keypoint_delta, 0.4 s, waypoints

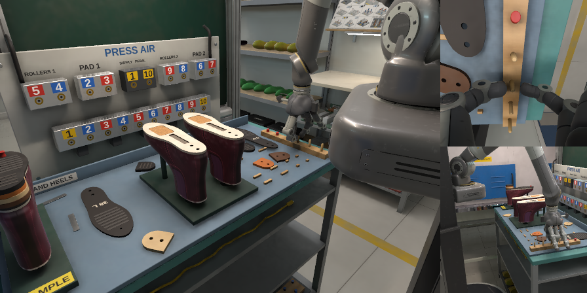R 288 429 980, 5 100 4, 76 -6 64, 20, tips 0 -23 158, 30 124 158, 0 21 160, -30 123 159. Base. Camera 479, -1 42 91, 100 2 0

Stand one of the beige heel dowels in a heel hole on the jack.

R500505499504500503497501497t500500499i500502499m500500499r500502499 B500500500
